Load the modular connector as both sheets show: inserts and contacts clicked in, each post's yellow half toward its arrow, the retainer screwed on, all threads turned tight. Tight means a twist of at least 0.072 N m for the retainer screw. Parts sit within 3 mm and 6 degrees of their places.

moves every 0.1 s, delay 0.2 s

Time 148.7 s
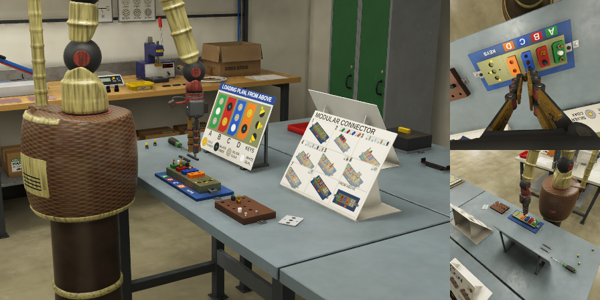C515 R472650806501600499471502596009e432484799

R500507499
hold
hold
hold
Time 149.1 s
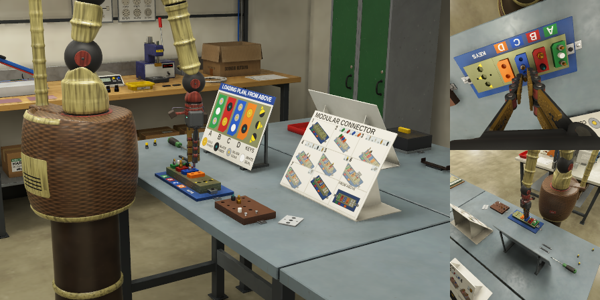C515 R472659808500600500471500596009e438490800

hold
R499501500
R499503500
R498504500
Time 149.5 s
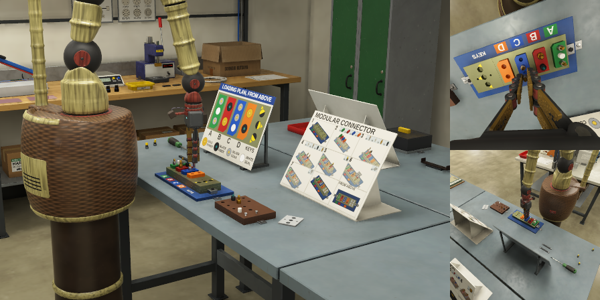C515 R472659808500600500471500596009e438490801

R498504500
R498504500
R499504500
R499504500
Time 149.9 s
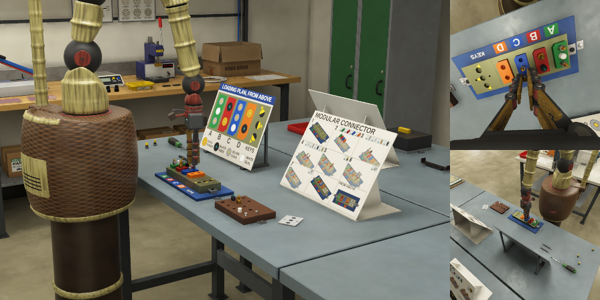C515 R471661808500600500471500596009e440492801

R499504500
R499504500
R498504500
R498504500
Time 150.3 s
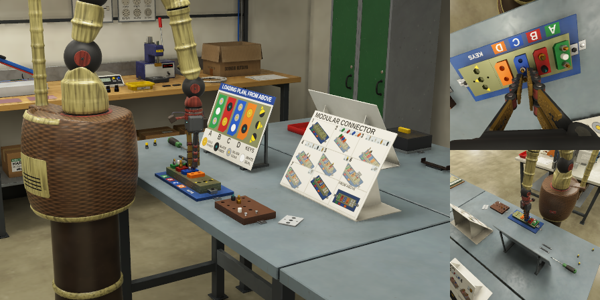C515 R472663808500600500471500596009e441494801

R498504500
R498506500
R499508500
R499508500
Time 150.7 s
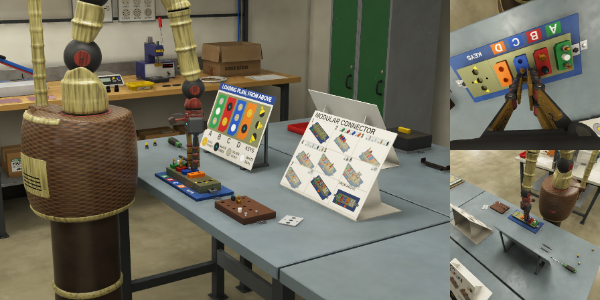C515 R472664808500600500471500596009e442495801

R499499500
hold
hold
hold
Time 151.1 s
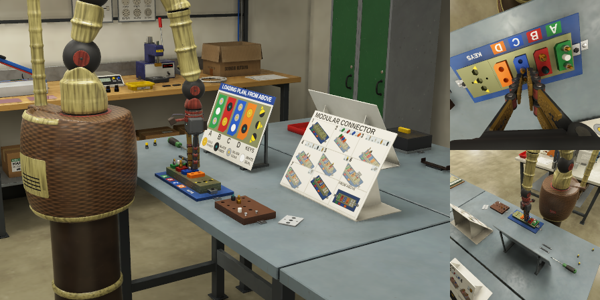C515 R472665808500600500471500596009e443495802

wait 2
R499499500500500500510
R498499500500501500508
hold
R498499500500500500500
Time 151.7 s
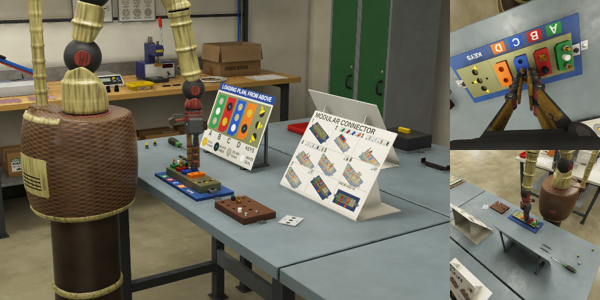C515 R472665808500600500471500596009e443495801

hold
R499498500
hold
hold
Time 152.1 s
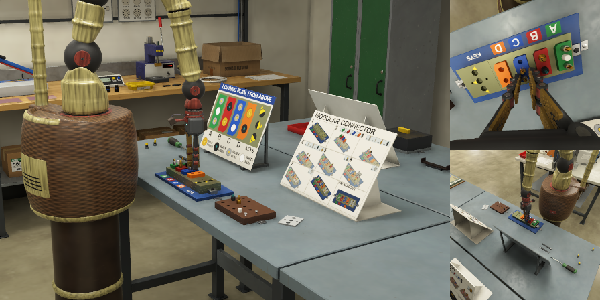C515 R471665808500600500471500596017e443495801

hold
R498493500
R498486500500500500504
R499477499500499500500
R501473495500497500500
R507474483500495500500
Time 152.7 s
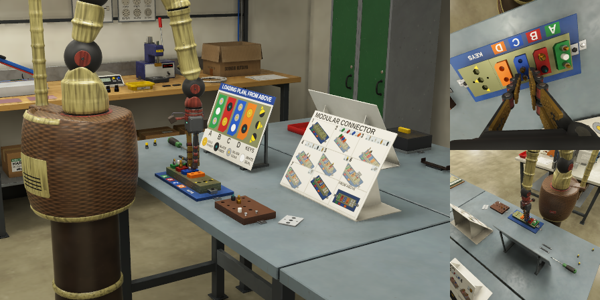C515 R471662808500600500471500596017e441493801

R513479468500493500500
R518490457500492500500
R521500452500492500500
R521506450499492501500
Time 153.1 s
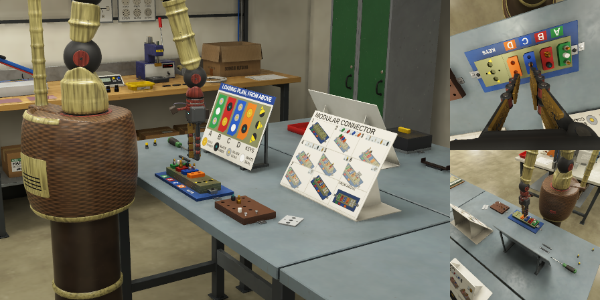C515 R474653801500600500465500594021e436486795

R522506450499492500500
R521506450499492500500
R520506450499492499500
R520506450499492499500
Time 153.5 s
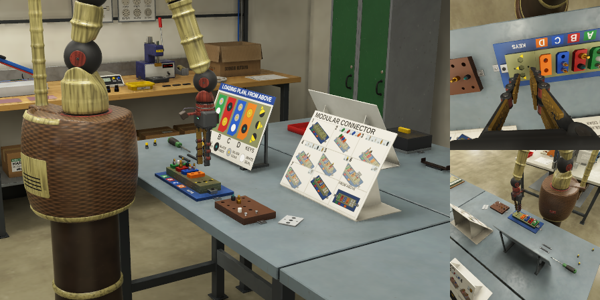C515 R484654781500600501455499589021e441489783

R521506450499491499500
R522506450499491500500
R521506450499492500500
R521506450499492499500
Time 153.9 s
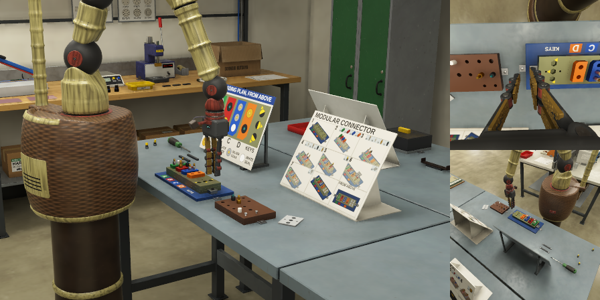C515 R493657761500600501444499583021e446494771

R521506451499492499500
R521505451499493499500
R521505451498493499500
R518505455499494500500
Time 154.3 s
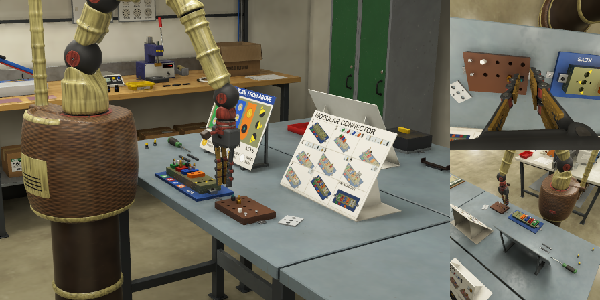C515 R502660740500600501435499576021e451501759

R516504461499495500500
R511503472499497499500
R506501483499498499500
R502499493
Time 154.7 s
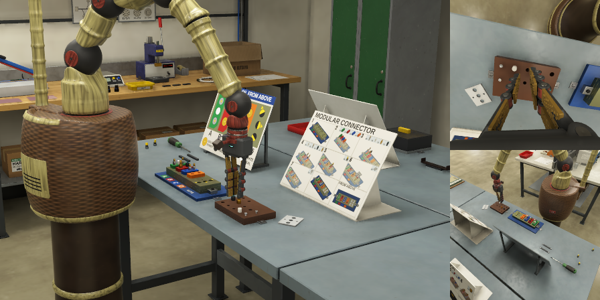C515 R511662722499600501429499570021e454509749

hold
hold
hold
R498503500
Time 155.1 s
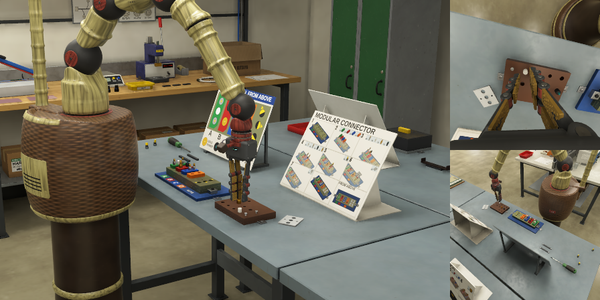C515 R513663717500600500427500569021e455511747

R498508500
R498515501
R499518500
R499516500
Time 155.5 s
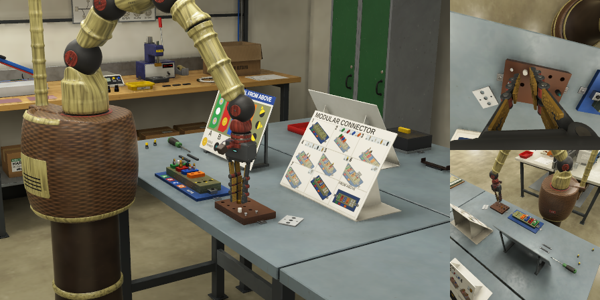C515 R513665717500600500427500569021e456512747

R499510500
R498504501
hold
hold
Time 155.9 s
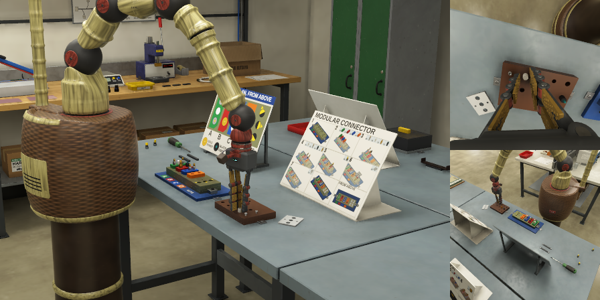C515 R513672717500600500427500569021e458517745

hold
R499499500500500500479
hold
hold
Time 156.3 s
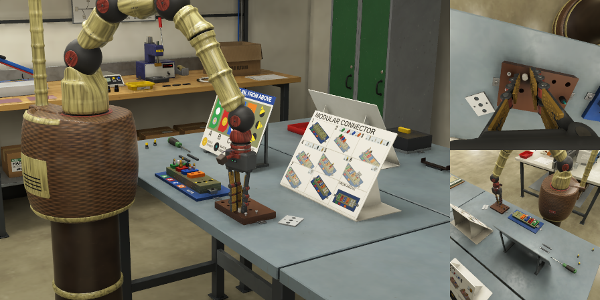C515 R513672717500600500427500569021e458517746

R498498500
hold
hold
hold
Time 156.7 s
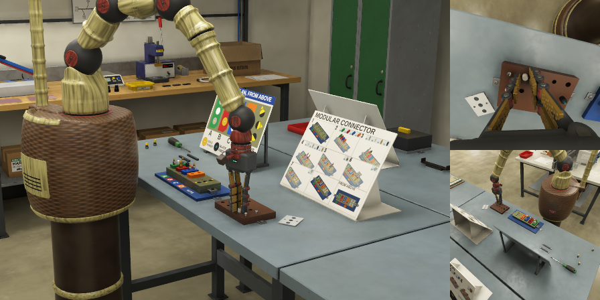C515 R513672717500600500427500569018e458518746

hold
hold
hold
hold
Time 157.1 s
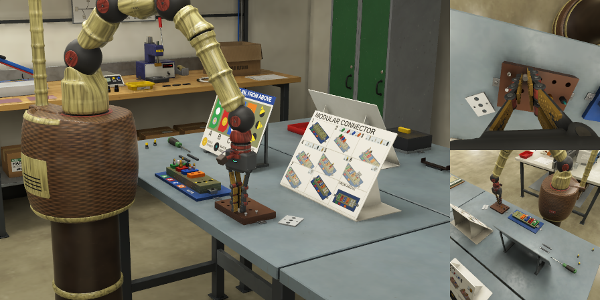C515 R513672717500600500427500569010e458518745

hold
R499494500
R499489500
R498482500
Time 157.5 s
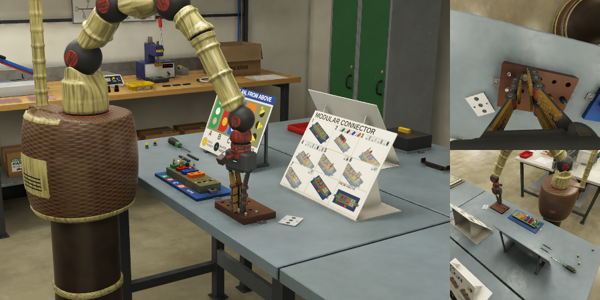C515 R513672717500600500427500569009e458518746

R498477501
R496468504
R494462509
R485466524
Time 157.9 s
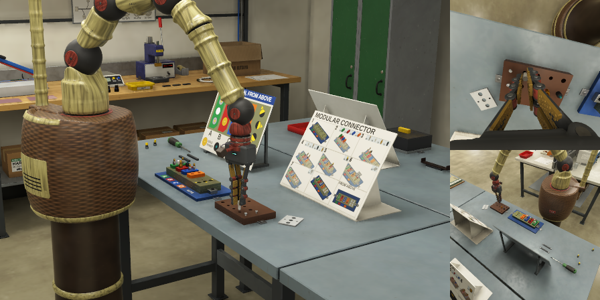C515 R513665717500600500427500569009e456513747

R477477539
R472488548
R472493550
R471495550
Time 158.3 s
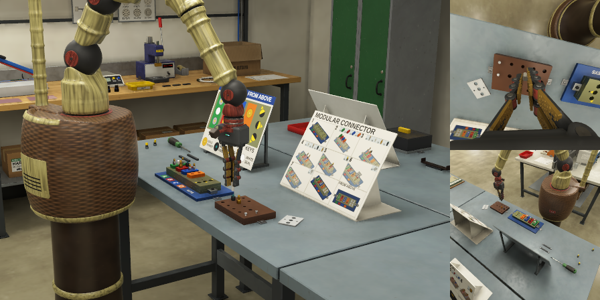C515 R506654729501600499427501569009e449501754

R471495549
R470494549
R471494549
R471495550
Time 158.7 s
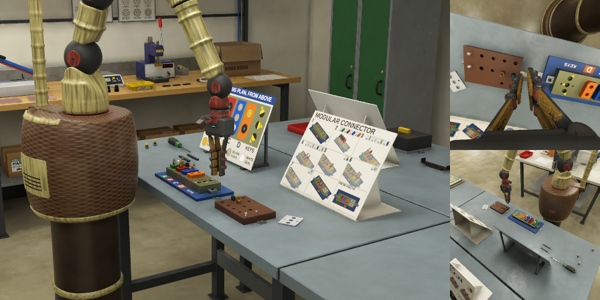C515 R495652749500600499427501569009e444493765

R471495550
R471495550
R471494549
R471494549
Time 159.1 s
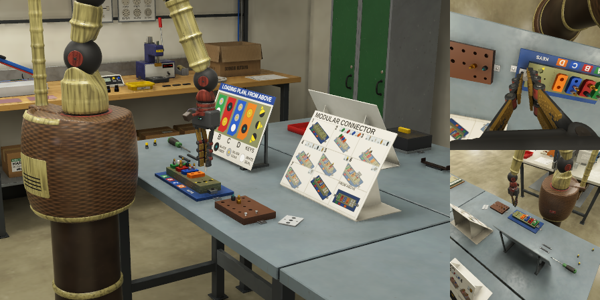C515 R483650770500600499427501569009e438487776

R471495550
R471496550
R473499547
R480513535
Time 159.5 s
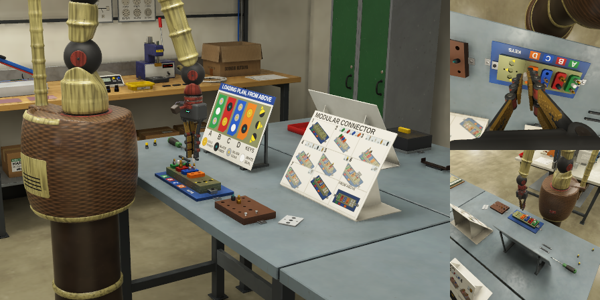C515 R471648790500600499427501569009e432483788

R488527520
R495529508
R499520501
R500508499
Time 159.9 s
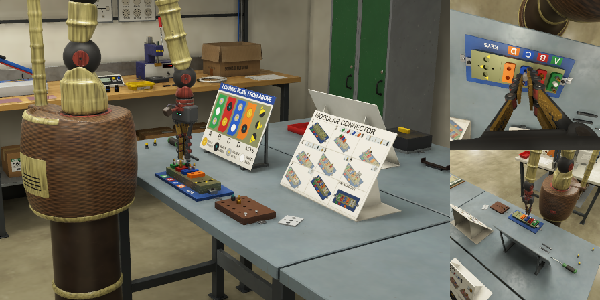C515 R464655803500600499427500569009e432485797

R498501499
hold
hold
hold
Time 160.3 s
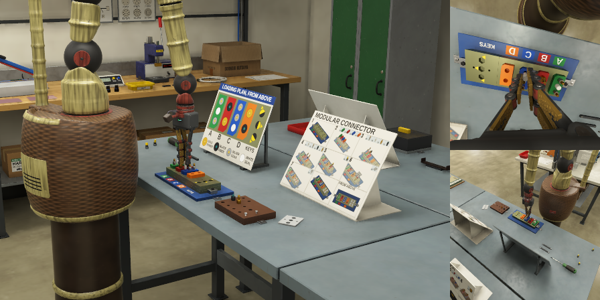C515 R464659803500600500427500569009e436489798

R499501500
R499502500
R498504500
R499504500
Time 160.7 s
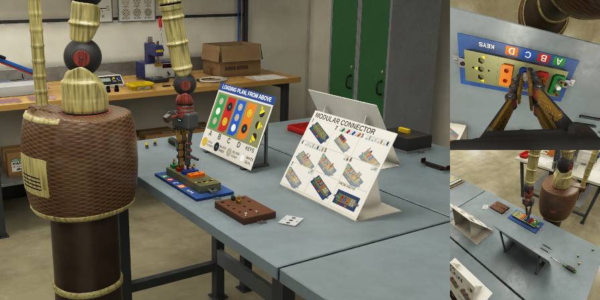C515 R464660803500600500427500569009e436489798

R498504500
R499504500
R498505500
R498505500
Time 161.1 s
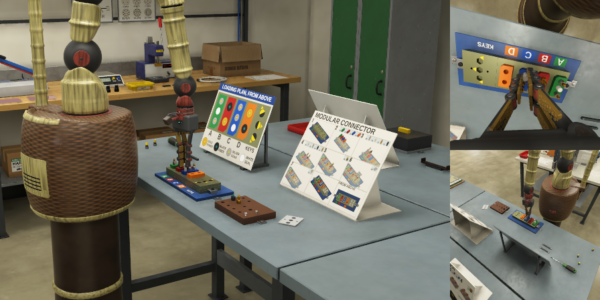C515 R464662803500600500427500569009e438491798

R498504500
R498504500
R498504500
R498504500
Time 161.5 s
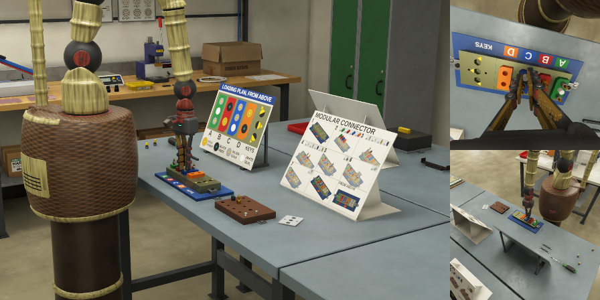C515 R464664803500600500427500569009e440493799

R498507500
R498509500
hold
R499499500
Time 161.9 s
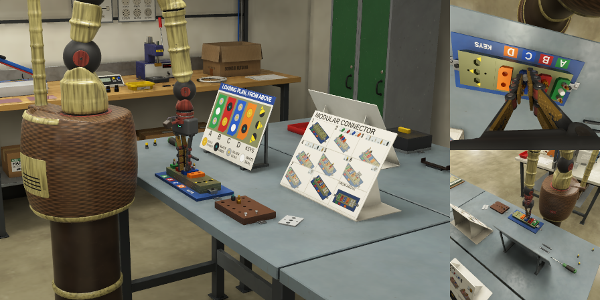C515 R464665803500600500427500569009e440494799

hold
R499499500500500500500
hold
hold
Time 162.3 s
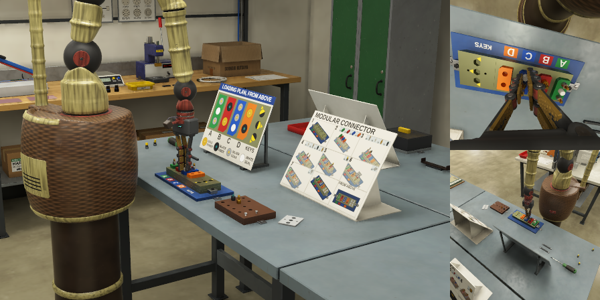C515 R464665803500600500427500569009e440494799

hold
R498499501500500500510
R498499501500500500508
hold
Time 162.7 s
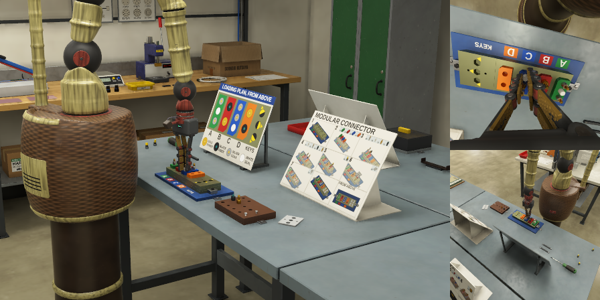C515 R464665803500600500427500569009e440494799

hold
hold
R499498499
hold
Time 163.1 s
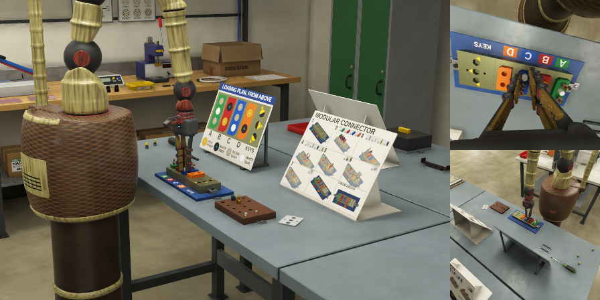C515 R464665803500600500427500569017e440494799

hold
hold
R498493500
R498486500500499499507
R500477499500496499500
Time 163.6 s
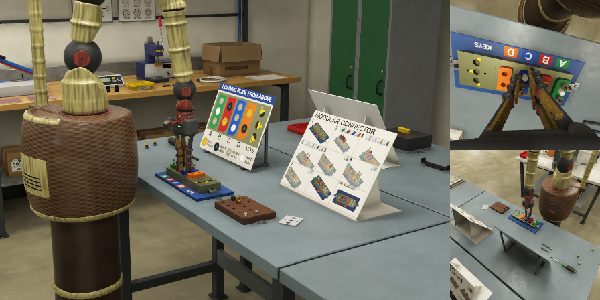C515 R464665803500600500427500569017e440494799

R502472495500493500500
R512474483500486500500
R520481470500481501500
R529493459500479501500
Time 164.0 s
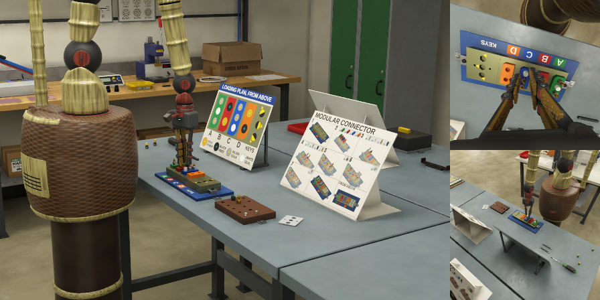C515 R464657802501600500424501565023e435487797

R532503454500479500500
R533508453499478500500
R533508453499478499500
R532507453499478499500
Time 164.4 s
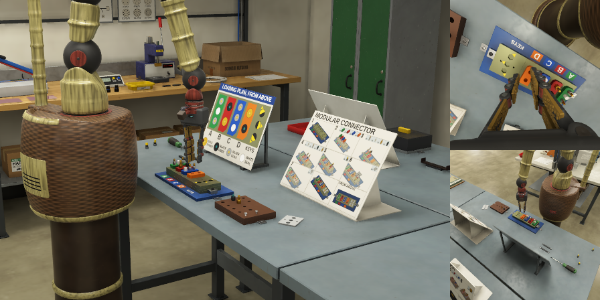C515 R475654788500600501409500541024e437487787

R531507453499478499500
R531508453499478500500
R532508453499478499500
R533508453499479499500
